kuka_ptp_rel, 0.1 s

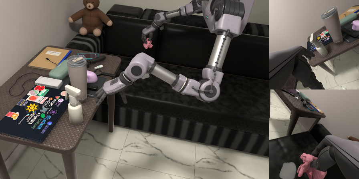R joints -15 51 76 82 -35 -42, 354 -587 712, 0 1 -100, 98 22 0, 5, tips 10 32 125, 21 50 125, 5 53 127, -11 48 122, -28 48 109. L joints 8 35 109 31 -77 11, 512 424 921, 0 0 -100, -100 0 0, 96, tips 15 12 123, 26 -105 124, 5 -106 125, -16 -106 122, -40 -102 103. Torso joints 464. Base. Camera 409 1306 1665, 1 -79 -61, -100 -5 6

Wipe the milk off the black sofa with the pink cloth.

R: PTP_REL {A1 -0.06, A2 -0.09, A3 -0.09, A4 -0.93, A5 0.05, A6 0.82}
R: GRIP(0.0)
